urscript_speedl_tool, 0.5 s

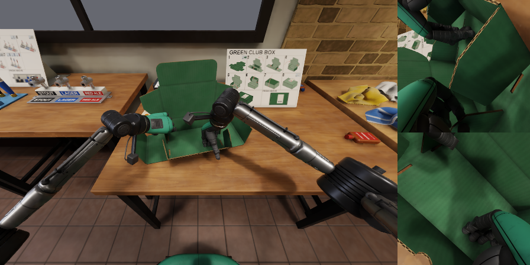R 47 405 321, 12 93 -34, -34 36 87, 87, tips 13 -7 124, 21 97 127, 4 92 126, -13 95 122, -28 95 107. L -140 385 404, -14 76 64, -98 0 -21, 0, tips 17 -38 106, 19 -52 108, 7 -45 63, -10 -42 56, -22 -42 51. Base. Head 0 32. Camera 440, 0 70 71, 100 0 0

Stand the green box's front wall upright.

speedl(in_tool([0.001, 0.002, -0.008, 0.17, -0.01, 0.00]), a=5) # right
rq_move(54) # right
set_thumb([-0.001, -0.026, -0.002]) # right
set_index([0.001, 0.014, -0.002]) # right
set_middle([0.000, 0.006, 0.000]) # right
set_ring([0.000, 0.000, 0.000]) # right
set_little([0.000, 0.000, 0.000]) # right
speedl(in_tool([-0.001, 0.000, 0.000, 0.00, 0.00, 0.00]), a=5) # left
rq_move(255) # left
set_thumb([0.000, 0.000, 0.000]) # left
set_index([0.000, 0.000, 0.000]) # left
set_middle([0.000, 0.000, 0.000]) # left
set_ring([0.000, 0.000, 0.000]) # left
set_little([0.000, 0.000, 0.000]) # left
set_base([0.000, 0.000, 0.000])
set_head([0.00, 0.00])
